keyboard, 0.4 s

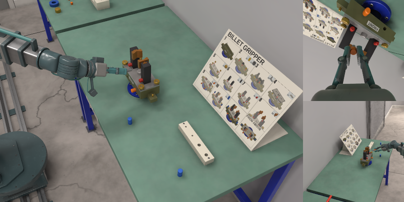R -119 852 970, 80 44 41, -60 48 64, 16. Base. Camera 1027, 0 73 69, 100 0 0

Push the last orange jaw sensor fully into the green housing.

> a37 r2 w50 i28 e9 j6 x7
